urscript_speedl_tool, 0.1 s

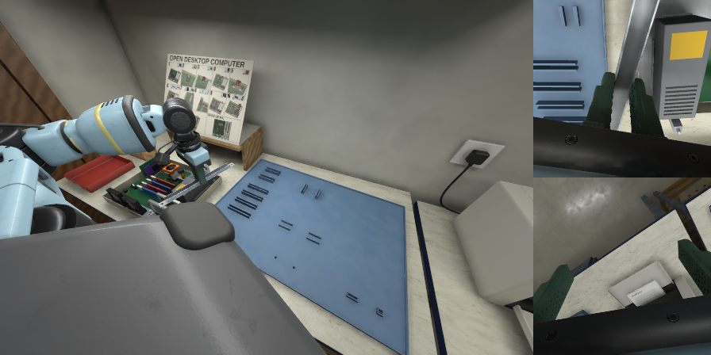R 402 108 -229, 0 100 0, -66 0 75, 110. L -213 381 426, 0 100 0, -74 0 67, 17. Base. Head 49 41. Camera 509, 0 66 75, 100 0 0

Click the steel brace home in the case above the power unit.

speedl(in_tool([0.000, 0.000, 0.000, 0.00, 0.00, 0.00]), a=5) # right
rq_move(0) # right
speedl(in_tool([0.078, 0.167, -0.006, 0.02, -0.01, -0.70]), a=5) # left
rq_move(255) # left
set_base([0.000, 0.000, 0.00])
set_head([0.00, 0.00])
